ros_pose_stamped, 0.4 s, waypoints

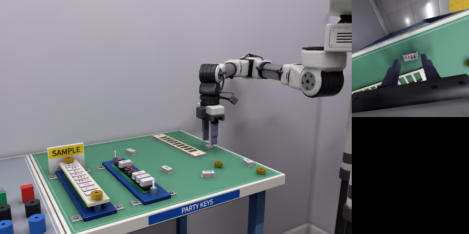R 574 130 860, -1 1 -100, -74 67 2, 46. Base. Camera 239 1177 1186, 39 -89 -22, -92 -40 -1
pose: {position: {x: 0.5742, y: 0.1302, z: 0.8596}, orientation: {x: 0.405, y: -0.914, z: -0.006, w: 0.005}}
gripper: {position: 0.0459}
base: {forward: 0.0000, left: 0.0000, turn_left: 0.000}

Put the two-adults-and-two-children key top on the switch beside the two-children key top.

pose: {position: {x: 0.5744, y: 0.1298, z: 0.8384}, orientation: {x: 0.399, y: -0.917, z: -0.006, w: 0.004}}
base: {forward: 0.0000, left: -0.0002, turn_left: 0.000}
